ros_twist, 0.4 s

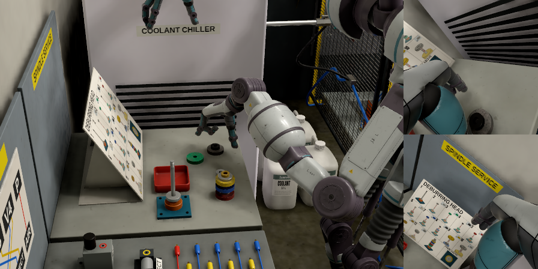R 651 -240 455, 0 0 -100, 100 0 0, 119, tips 21 -14 152, 30 130 154, 6 130 155. L 521 -180 54, 3 -2 -100, -72 69 -4, 85, tips 21 13 152, 22 -129 153, 8 -56 101. Camera 960 1407 1033, -21 -84 -51, -97 24 0

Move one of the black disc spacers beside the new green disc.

right_twist: {linear: {x: 0.000, y: 0.000, z: 0.000}, angular: {x: 0.00, y: 0.00, z: 0.00}}
right_gripper: {position: 0.119}
right_thumb: {thumb_x: 0.000, thumb_y: 0.000, thumb_z: 0.000}
right_index: {index_x: 0.000, index_y: 0.000, index_z: 0.000}
right_middle: {middle_x: 0.000, middle_y: 0.000, middle_z: 0.000}
left_twist: {linear: {x: 0.000, y: 0.000, z: 0.000}, angular: {x: 0.00, y: 0.00, z: 0.00}}
left_gripper: {position: 0.079}
left_thumb: {thumb_x: 0.000, thumb_y: -0.020, thumb_z: 0.004}
left_index: {index_x: 0.000, index_y: 0.008, index_z: 0.002}
left_middle: {middle_x: 0.001, middle_y: 0.000, middle_z: -0.014}
